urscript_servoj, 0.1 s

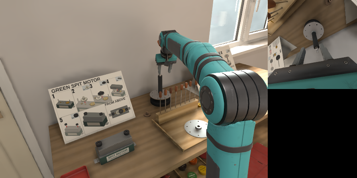R joints 15 4 88 0 66 0, 760 -183 249, 36 -9 -93, 25 97 0, 50. Base. Camera -115 295 651, 85 -27 -46, -34 -94 -8
servoj([0.2579, 0.0680, 1.5318, 0.0038, 1.1524, -0.0084])
rq_move(140)
set_base([0.000, 0.000, 0.0000])

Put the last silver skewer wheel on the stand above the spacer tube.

servoj([0.2973, -0.0318, 1.6379, 0.0137, 1.1645, -0.0330])
set_base([0.000, 0.000, 0.0001])
